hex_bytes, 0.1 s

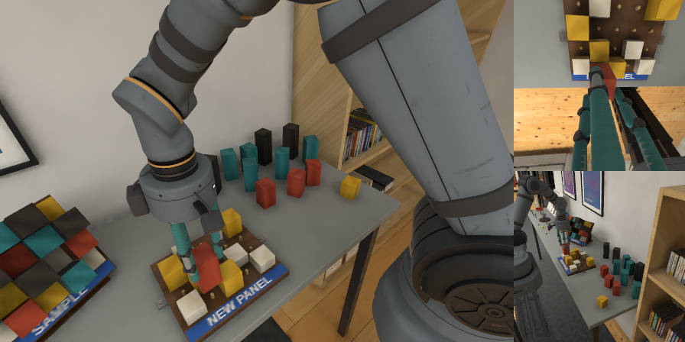R -124 402 307, 0 100 0, 14 0 99, 52. Base. Camera 557, -3 57 82, 100 5 0

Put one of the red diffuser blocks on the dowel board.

8017F783380581081EBFF800800800
